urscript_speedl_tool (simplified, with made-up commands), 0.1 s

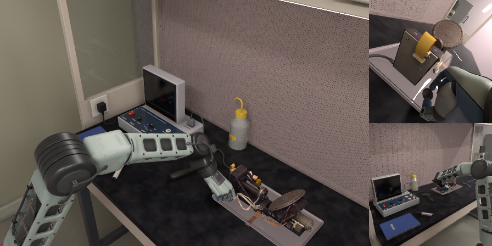R 135 830 786, 8 99 9, 76 0 -65, 12, tips 14 21 90, 15 54 91, 5 37 54, -8 35 49, -18 34 44. Camera 837, 0 56 83, 100 -1 0

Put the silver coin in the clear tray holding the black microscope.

speedl(in_tool([0.004, 0.000, -0.010, 0.00, 0.00, 0.00]), a=5)
rq_move(199)
set_thumb([0.000, 0.000, 0.000])
set_index([0.000, 0.000, 0.000])
set_middle([0.000, 0.000, 0.000])
set_ring([0.000, 0.000, 0.000])
set_little([0.000, 0.000, 0.000])
